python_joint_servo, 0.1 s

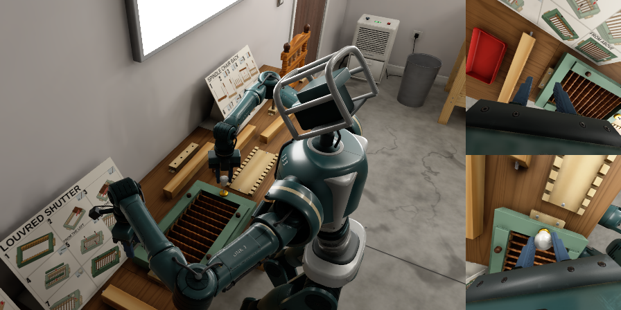R joints 99 22 -100 112 -84 81 -35, 367 -29 104, -1 0 -100, -83 -55 0, 32. L joints 109 77 -97 103 -84 99 -138, 410 413 186, 1 0 -100, 26 -96 0, 43. Torso joints 378. Base. Camera -136 908 1075, 35 -70 -63, -88 -47 3
right.servo_j([1.730, 0.381, -1.739, 1.950, -1.465, 1.413, -0.610])
right.gripper.move(0.032)
left.servo_j([1.903, 1.343, -1.701, 1.802, -1.459, 1.736, -2.411])
left.gripper.move(0.043)
torso.move(0.378)
base.move(0.000, 0.000, 0.000)

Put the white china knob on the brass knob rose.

right.servo_j([1.728, 0.382, -1.736, 1.949, -1.466, 1.415, -0.651])
right.gripper.move(0.000)
